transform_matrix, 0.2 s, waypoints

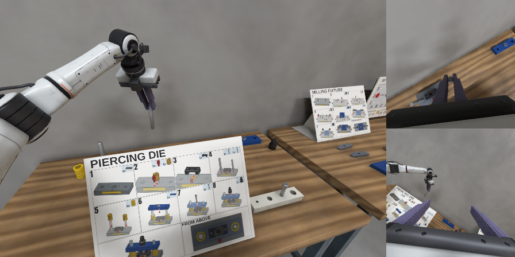R 371 -129 1395, 67 74 -7, 69 -59 42, 128. L 632 494 1161, 44 16 -88, 34 -94 0, 15. Base. Head 28 28. Camera 151 43 1398, 78 41 -47, 47 -88 0
right matrix: -0.267 0.693 0.670 0.371 0.330 -0.588 0.739 -0.129 0.906 0.418 -0.072 1.395; gripper: 0.128
left matrix: 0.829 0.342 0.443 0.632 0.299 -0.940 0.165 0.494 0.473 -0.004 -0.881 1.161; gripper: 0.015
base: 0.000 0.000 0.000
head: 0.487 0.490

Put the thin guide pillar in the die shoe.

right matrix: -0.266 0.692 0.671 0.371 0.331 -0.589 0.738 -0.129 0.905 0.418 -0.072 1.395
left matrix: 0.826 0.350 0.442 0.607 0.306 -0.937 0.169 0.529 0.473 -0.004 -0.881 1.133; gripper: 0.000
